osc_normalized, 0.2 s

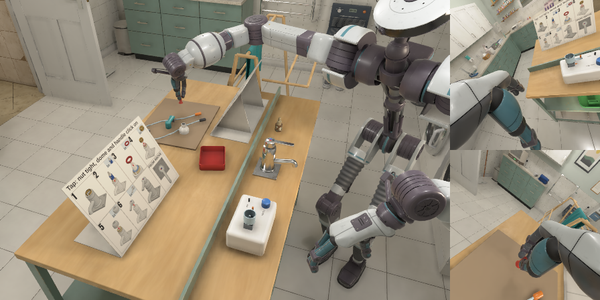R 390 -887 97, 1 -1 -100, -81 -59 0, 1, tips 22 47 152, 34 68 155, 9 69 154. L 752 229 233, 0 0 -100, -83 56 0, 119, tips 22 14 152, 30 -130 154, 6 -130 154. Base. Camera 1320 396 985, -55 -56 -62, -72 70 0

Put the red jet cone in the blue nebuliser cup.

[0.111, 0.257, 0.052, 0.004, 0.005, 0.159, 1.00, 0.000, 0.000, 0.000, 0.000, 0.000, 0.000, 0.000, 0.000, 0.000, 0.000, 0.000, 0.000, 0.000, 0.000, 0.000, -1.00, 0.000, 0.000, 0.000, 0.000, 0.000, 0.000, 0.000, 0.000, 0.000, 0.000, 0.000, 0.000]
